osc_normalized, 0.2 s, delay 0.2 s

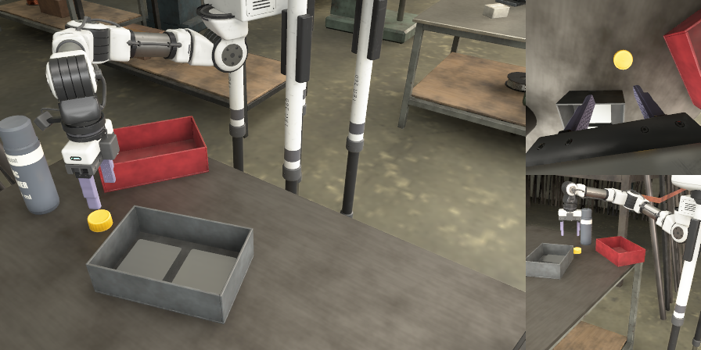R 704 331 122, 0 -1 -100, -62 -78 0, 69. Camera 836 1067 643, -45 -67 -58, -83 56 -1

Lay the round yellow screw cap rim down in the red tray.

[0.013, -0.076, -0.191, -0.007, -0.005, 0.087, -0.25]
